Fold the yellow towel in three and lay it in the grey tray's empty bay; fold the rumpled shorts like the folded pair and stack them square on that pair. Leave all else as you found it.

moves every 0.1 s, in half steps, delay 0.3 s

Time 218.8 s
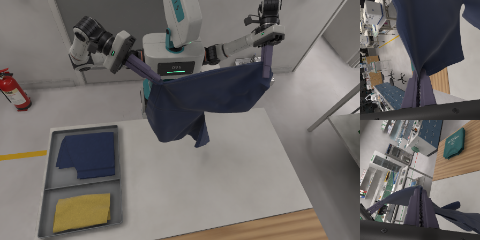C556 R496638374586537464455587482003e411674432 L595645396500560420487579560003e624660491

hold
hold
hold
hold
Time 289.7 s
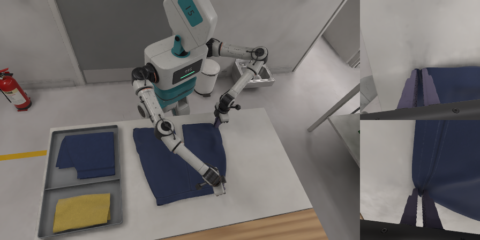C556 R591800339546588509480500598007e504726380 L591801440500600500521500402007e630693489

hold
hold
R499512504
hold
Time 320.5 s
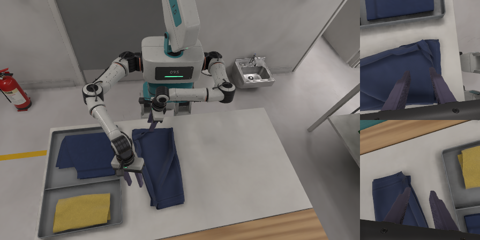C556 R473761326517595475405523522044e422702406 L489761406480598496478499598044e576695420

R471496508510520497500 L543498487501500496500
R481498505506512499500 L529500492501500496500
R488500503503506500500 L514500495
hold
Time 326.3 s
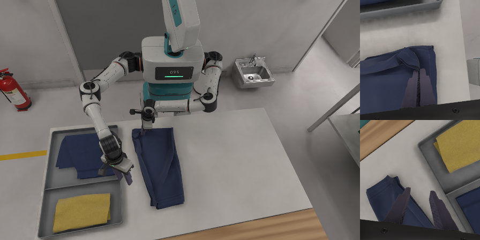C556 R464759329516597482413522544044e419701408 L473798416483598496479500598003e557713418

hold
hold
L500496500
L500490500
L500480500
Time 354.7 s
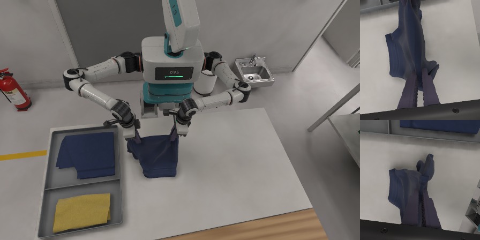C556 R474749379522598502486501599007e400695422 L515749385479598497486500599010e594695423

R512436497486500499500 L512434497487500497500
R517436498486500499500 L516438495487500497500
R518442496487500497500 L518442496487500497500e513466520
R515450497490500497500 L517450498488500499500e513468520
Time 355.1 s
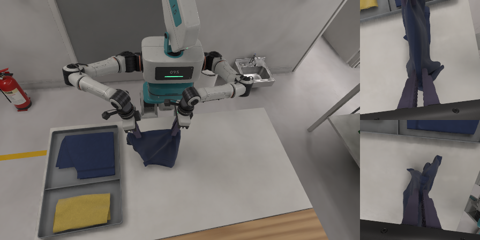C556 R475735378522597495486508599007e401689423 L516735384481597489486508599010e594687426

R511464498491500498500 L511466498493500500500
R508478499 L507480498496500499500
L504490498
R501498498498500499500
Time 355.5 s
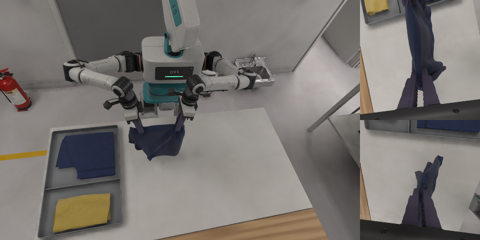C556 R479725378523596487486517598007e403685424 L520725384481596481486516598010e596681429

hold
hold
hold
hold
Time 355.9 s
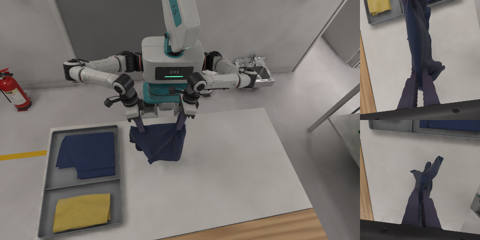C556 R479724378524596486486518597007e403685424 L520723384482596480486517598010e596680430

hold
hold
hold
hold
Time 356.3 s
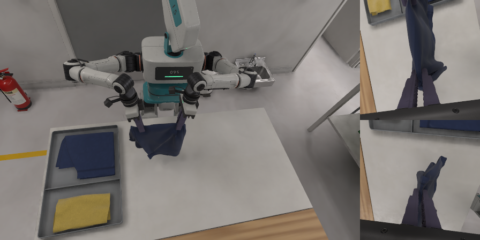C556 R479724378524596486486518597007e403685424 L520723384482596481486517598010e596680430

hold
hold
hold
hold
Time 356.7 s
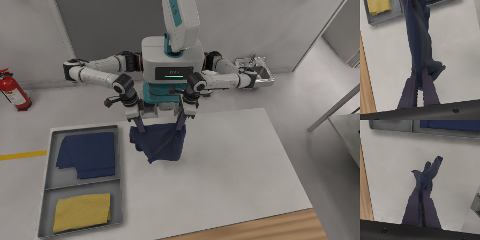C556 R479724378524596486486518597007e403685424 L520723384482596481486517598010e596680430

hold
hold
hold
hold
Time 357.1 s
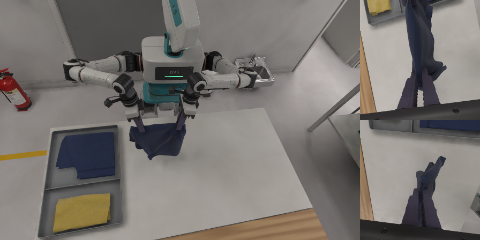C556 R479724378524596486486518597007e403685424 L520723384482596481486517598010e596680430

hold
hold
hold
hold
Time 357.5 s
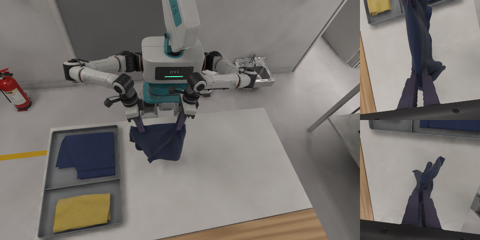C556 R479724378524596486486518597007e403685424 L520723384482596481486517598010e596680430

hold
hold
hold
hold
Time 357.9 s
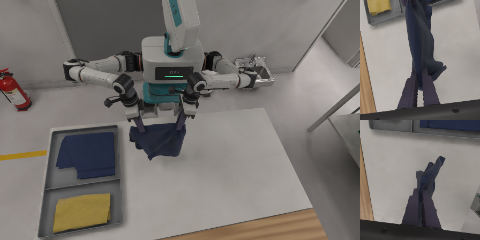C556 R479724378524596486486518597007e403685424 L520723384482596481486517598010e596680430

hold
hold
hold
hold
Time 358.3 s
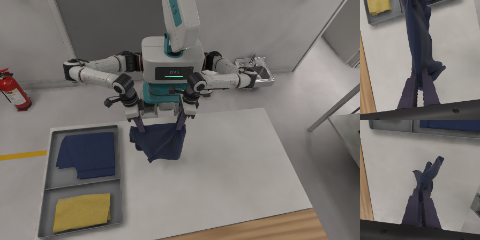C556 R479724378524596486486518597007e403685424 L520723384482596481486517598010e596680430

hold
hold
hold
hold
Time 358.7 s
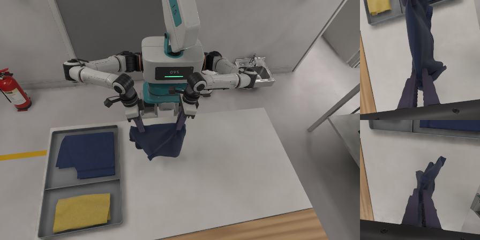C556 R479724378524596486486518597007e403685424 L520723384482596481486517598010e596680430

hold
hold
hold
hold
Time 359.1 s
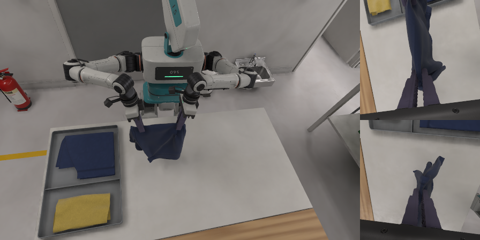C556 R479724378524596486486518597007e403685424 L520723384482596481486517598010e596680430

hold
hold
hold
hold
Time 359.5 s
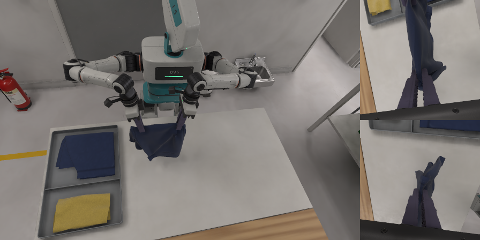C556 R479724378524596486486518597007e403685424 L520723384482596481486517598010e596680430

hold
hold
hold
hold
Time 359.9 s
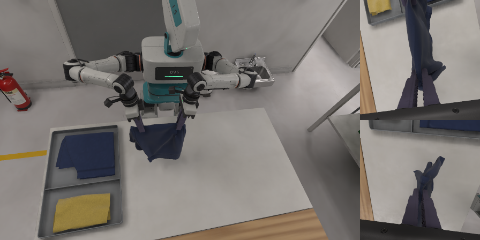C556 R479724378524596486486518597007e403685424 L520723384482596481486517598010e596680430

hold
hold
hold
hold
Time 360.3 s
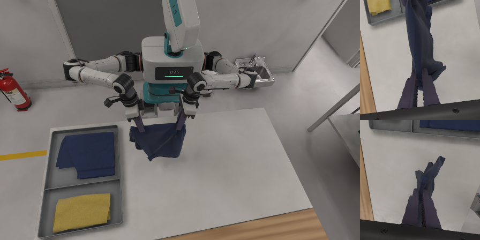C556 R479724378524596486486518597007e403685424 L520723384482596481486517598010e596680430

hold
hold
B500500501
B499500505
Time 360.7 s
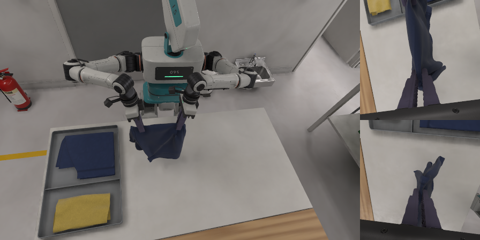C556 R479724378524596486486518597007e403685424 L520723384482596481486517598010e596680430

B498500512
B497500521
B496500528
B494500535
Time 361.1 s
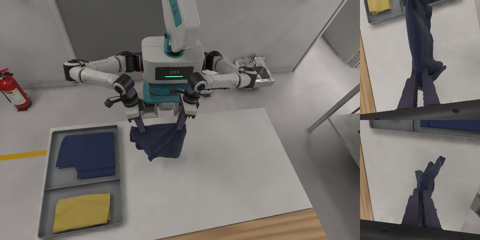C556 R481724377524596486485518597007e404685423 L522723384482596480484517597010e597680432

R502498501 L502498501 B493500541
B492499548
B492499554
L502500501500498500500 B491500560
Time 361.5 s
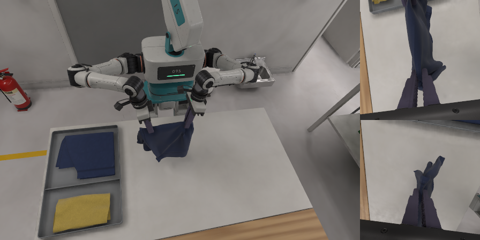C556 R493724378525596489475518595007e412685415 L533723389484596479475517595010e603680443

R500500500500498500500 B490500564
R502498501 B489499569
L500498500498500499495 B488499573
R500498500 L500498500498500499495 B488499576
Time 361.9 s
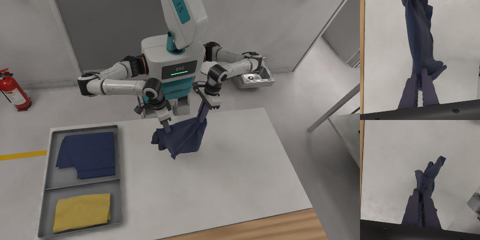C556 R514724381527596494458517589007e428685403 L552724399488596476457517589009e611680465

B487499579
B487499581
B487499583
B487499583
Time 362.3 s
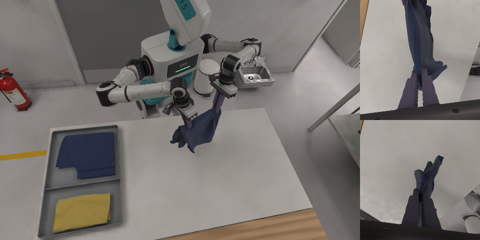C556 R540724390527596500438517577007e451684392 L572723416495596473438518577009e615680495

R500500500 B487499583
B487499582
B487499581
B487499579
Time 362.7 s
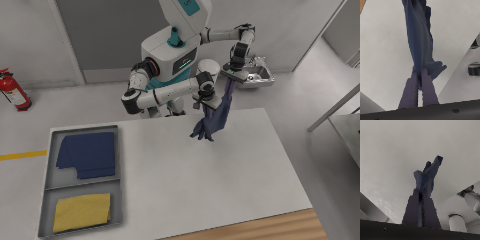C556 R562724405526596506423517561007e471684387 L588723437501596473423518561008e612680519

B488499577
B489499574
B489499569
B490500565
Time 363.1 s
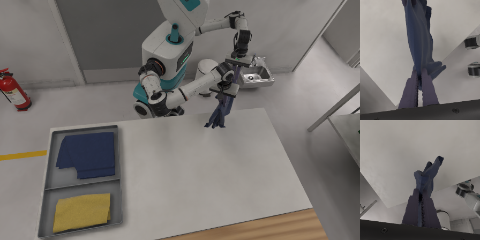C556 R583724429524596513409517538007e505684387 L599723467508596474409518538008e599680556

B491500560
B491500554
R498500499 B492499548
B493499542
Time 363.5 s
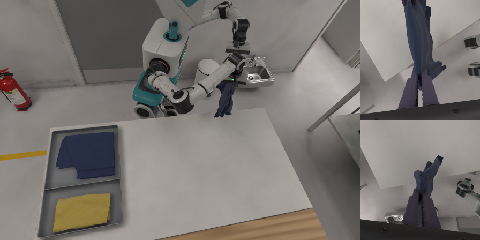C556 R595724450521596518403517519007e526684393 L603723491513596476403518519008e585680578

R500498497 L500500497 B495500535
B496500528
B497500521
R498500499 B498500514
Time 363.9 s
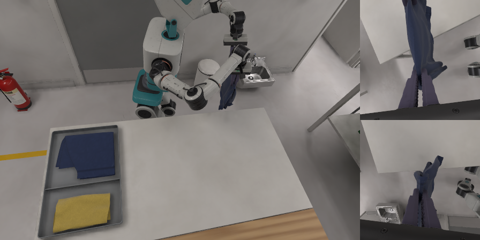C556 R600724464519596520402518506007e539685399 L602723506516596478402518506008e573680590

R498500496 L500498497
R500500497 B495500501
R500500500500500500500 B485500500
L496498502500500500500 B473500500
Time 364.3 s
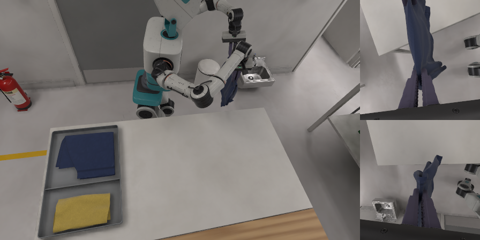C556 R601724469518596521402518502007e543685402 L602723511517596479402518502008e569680593

L493496502 B461500501
R496496499 B452500501
B444500501
B439500501
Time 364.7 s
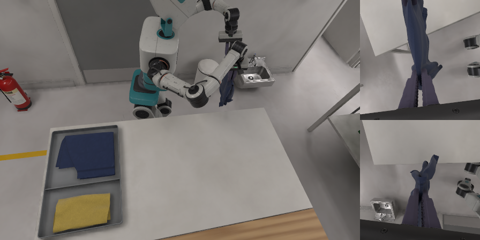C556 R591724470517596521402517502007e533685402 L592724511516596479402517502008e558680593

B436500501
B436500501
B438500501
B442500501
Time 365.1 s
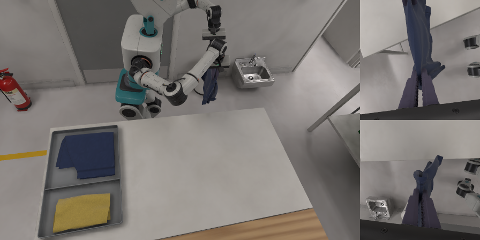C556 R565724470518596521402518502007e507685403 L565723512517596479402517502008e532680594

B448500500
B457500500
B467500500
B478500501
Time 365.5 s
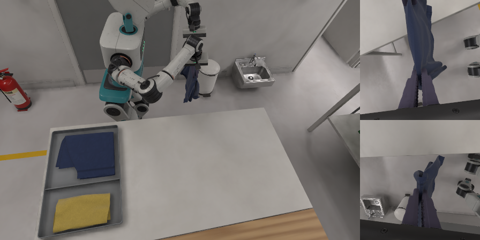C556 R541724471518596521402518502007e487685403 L542723513517596479402518501008e512680595

B490500500
B499500498
B502500493
B501500486
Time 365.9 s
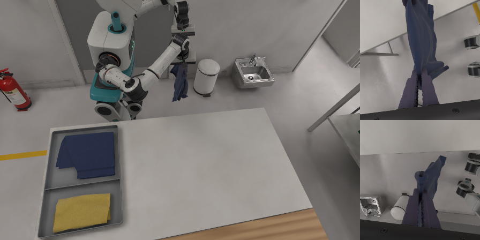C556 R528723471518596521402518502007e471685403 L529723513517596479402518501008e496680595

B500500479
R497498498 L497498498 B500500473
B500500467
B501500461
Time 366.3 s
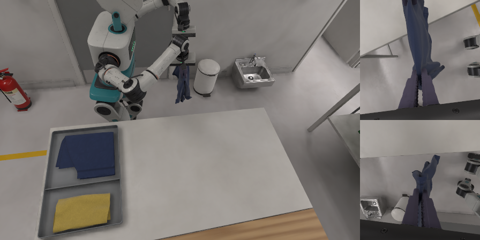C556 R527724467518596520402518505007e467685401 L529723509516596478402517505008e499680592

B501500456
L498498499 B501500451
B501500445
R498498499 B502500440
